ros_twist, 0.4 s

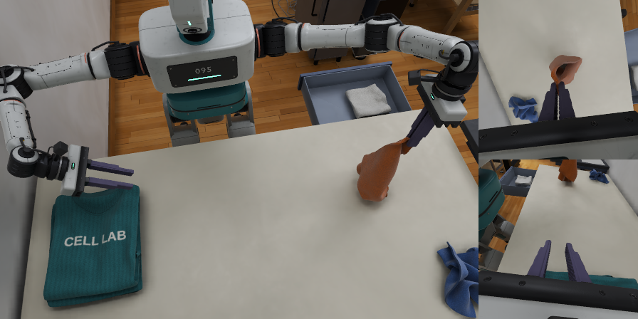R 397 -265 993, 6 80 -60, 100 -8 0, 32. L 482 504 1108, 15 -9 -98, -98 14 -16, 4. Base. Camera 843 -6 1871, -45 7 -89, 18 98 -2

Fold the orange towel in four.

right_twist: {linear: {x: 0.016, y: 0.050, z: -0.003}, angular: {x: 0.05, y: -0.01, z: 0.04}}
right_gripper: {position: 0.032}
left_twist: {linear: {x: -0.036, y: -0.139, z: 0.098}, angular: {x: -0.16, y: -0.04, z: 0.07}}
left_gripper: {position: 0.006}
cmd_vel: {linear: {x: 0.000, y: 0.000}, angular: {z: 0.000}}
